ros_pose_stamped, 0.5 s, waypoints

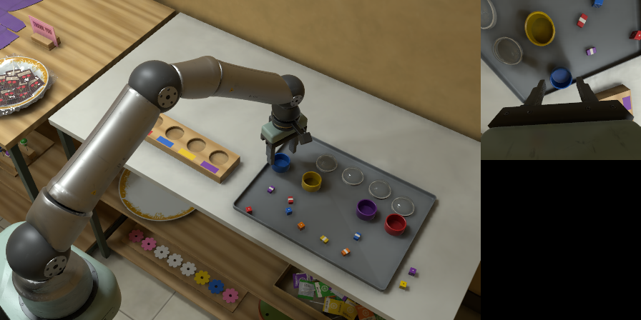R 641 -199 58, 0 0 -100, -92 38 0, 61. Base. Camera -219 -618 1181, 54 34 -77, 54 -84 1
pose: {position: {x: 0.6409, y: -0.1995, z: 0.0577}, orientation: {x: -0.556, y: 0.831, z: -0.001, w: 0.000}}
gripper: {position: 0.0612}
base: {forward: 0.0000, left: 0.0000, turn_left: 0.000}

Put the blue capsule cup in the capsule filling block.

pose: {position: {x: 0.6410, y: -0.1995, z: 0.0374}, orientation: {x: -0.556, y: 0.831, z: -0.001, w: 0.000}}
base: {forward: 0.0000, left: 0.0001, turn_left: 0.000}
